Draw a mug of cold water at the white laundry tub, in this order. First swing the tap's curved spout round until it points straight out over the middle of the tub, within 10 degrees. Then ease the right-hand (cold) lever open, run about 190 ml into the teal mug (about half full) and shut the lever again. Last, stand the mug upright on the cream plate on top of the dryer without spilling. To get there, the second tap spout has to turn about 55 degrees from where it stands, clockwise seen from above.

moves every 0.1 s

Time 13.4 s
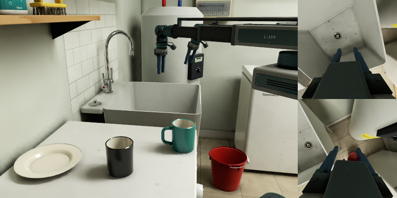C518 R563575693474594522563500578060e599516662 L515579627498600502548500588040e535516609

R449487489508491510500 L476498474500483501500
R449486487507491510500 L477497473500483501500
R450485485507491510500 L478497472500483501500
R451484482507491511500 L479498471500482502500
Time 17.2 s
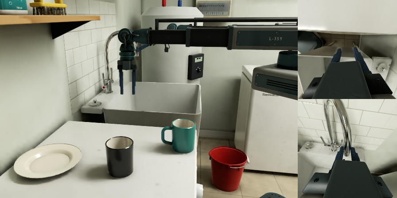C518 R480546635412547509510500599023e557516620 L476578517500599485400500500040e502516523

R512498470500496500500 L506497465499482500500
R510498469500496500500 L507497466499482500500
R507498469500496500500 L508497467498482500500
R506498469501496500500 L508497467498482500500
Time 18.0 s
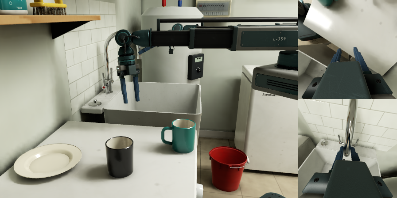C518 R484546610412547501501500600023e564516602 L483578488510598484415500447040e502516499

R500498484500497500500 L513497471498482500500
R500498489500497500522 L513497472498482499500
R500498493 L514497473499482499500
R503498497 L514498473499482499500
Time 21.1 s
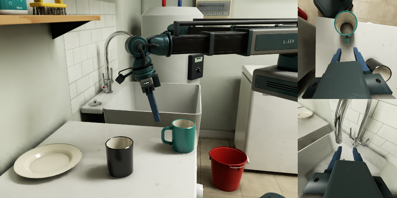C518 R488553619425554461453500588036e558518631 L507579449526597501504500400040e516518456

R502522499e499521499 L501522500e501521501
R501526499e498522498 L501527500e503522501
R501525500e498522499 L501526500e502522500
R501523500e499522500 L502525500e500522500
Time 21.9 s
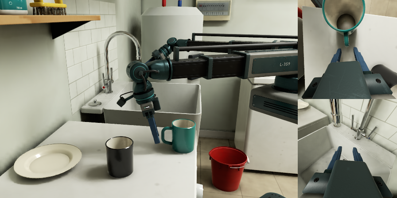C518 R488573618426554461453500588036e558537631 L507600449525597501504500400040e516537456

R501508500e501513500 L501511500e497513500
R502501499
R502497499
hold
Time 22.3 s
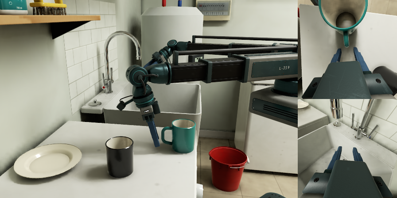C518 R489575618425554461453500588036e558541631 L507602449526597501504500400040e516541456

R501498500
hold
L508498499
L517498498500500500492
L522498499
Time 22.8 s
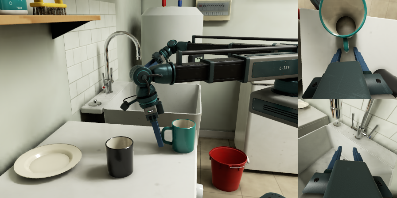C518 R489575618425554461453500588036e558541631 L512602449526597501504500400040e519541456

L521498500
L514498500
hold
hold
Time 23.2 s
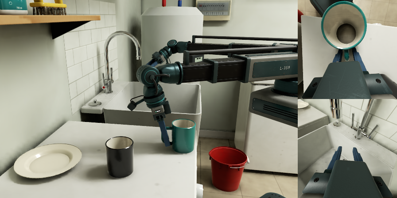C518 R489575618425554461453500588036e558541631 L516602449526597501504500400032e524541456

L501498500500500500468
hold
hold
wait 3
R501497500
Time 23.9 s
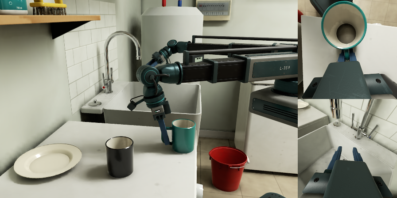C518 R489575618425554461453500588036e558541631 L516602449526597501504500400011e524541456

R501492500e500494500 L502492500e500494500
R502484500e500486500 L502484500e500486500
R502476500e501480500 L502476499e498480500
R502473500e501478500 L501472499e496478499
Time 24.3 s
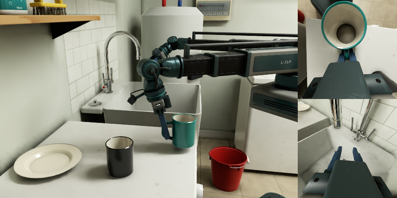C518 R489568618425553460453500588036e558535631 L516595449526597501504500400011e525535456

R501474500e500478500 L501473500e496478500
R501480499e499481499 L501478500e499481500
R501488499 L501487500
hold
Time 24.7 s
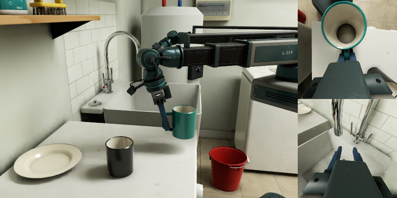C518 R488561618425554461453500588036e558527631 L516588449526597501504500400011e525527456

R502499500
R502499500
hold
L502498500500500499500
L501498501500501499500
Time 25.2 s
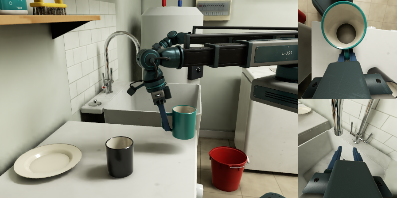C518 R489562618425554461453500588036e558528631 L516589449526597501504500400011e524528456

L500498501500503499500
L498497503500507500500
L497497504500509500500
L496497505500512500500
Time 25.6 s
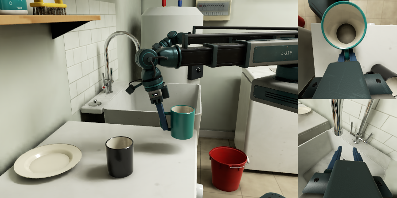C518 R489562618425554461453500588036e558528631 L515589451526597498493500400011e523528459

L495497507500514500500
L493497509500516499500
L492497509500518499500
L491498509500518500500
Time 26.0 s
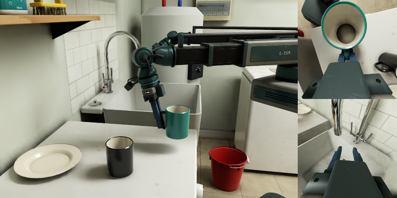C518 R489562618425554461453500588036e558528631 L511588454525596492471500404011e520528465

L491498510500518500500
L491497511500518500500
L491497511500518500500
L490497511500518500500
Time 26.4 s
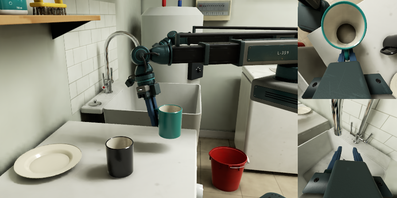C518 R489562618425554461453500588036e558528631 L507589459522596486446500416011e518528472

L489497512500518500500
L490497513500518500500
L490497513500518500500
L489497513500518500500
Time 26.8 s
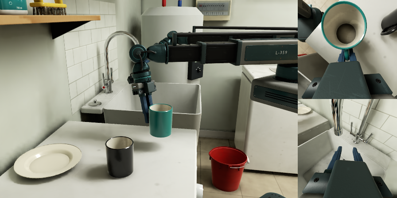C518 R489562618425554461453500588036e558528631 L501589465516597480422500437011e516528480

L489497514500519500500
L489497515500518500500
L489497516500518500500
L489497517500518500500
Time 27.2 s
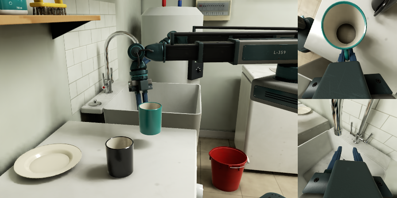C518 R489562618425554461453500588036e558528631 L495589472510597476408500462011e515528487

L489497518500518500500
L489497518500518500500
L489497519500518500500
L490497519500518500500
